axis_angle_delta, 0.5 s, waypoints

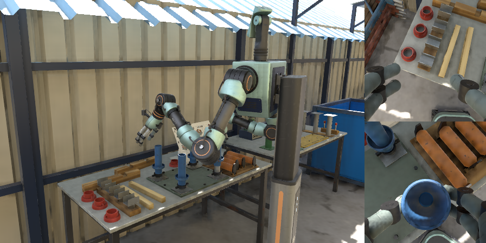R 406 -347 257, 28 -38 -88, -79 -62 2, 39, tips 0 -28 145, 12 27 146, -12 28 147. L 502 319 417, 52 0 -85, 0 -100 0, 62, tips 0 40 145, 12 -39 146, -12 -39 146. Base. Camera -375 1449 827, 50 -84 -22, -86 -51 1

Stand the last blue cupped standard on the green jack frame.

right position: 0.1 -0.2 -4.6; rotation: 0.62 0.78 -0.04 1.2; gripper: 2.6; thumb: 0.0 -0.1 0.0; index: 0.0 0.1 0.0; middle: 0.0 0.1 0.0
left position: 0.0 0.0 0.0; rotation: -0.18 -0.98 0.02 0.2; gripper: 6.2; thumb: 0.0 0.0 0.0; index: 0.0 0.0 0.0; middle: 0.0 0.0 0.0
base: 0.0 0.0 0.0
